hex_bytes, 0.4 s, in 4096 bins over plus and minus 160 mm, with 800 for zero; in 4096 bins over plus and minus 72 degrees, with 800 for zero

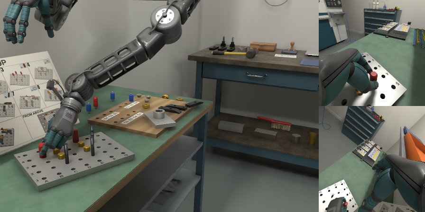R -317 101 850, 0 100 0, -38 0 -93, 96, tips 15 -12 123, 21 106 124, 4 106 125, -13 107 122. L -332 428 857, -53 82 -21, -33 3 94, 7, tips 16 -31 124, 15 -61 125, 7 -45 63, -11 -43 56. Base. Camera 471, 0 32 95, 100 -1 0

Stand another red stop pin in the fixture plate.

8008008008008008000008008008008008008008008008008008008008068027D8800800800D1D7FD88D80F7FD76580F80180783D80081A833800800800
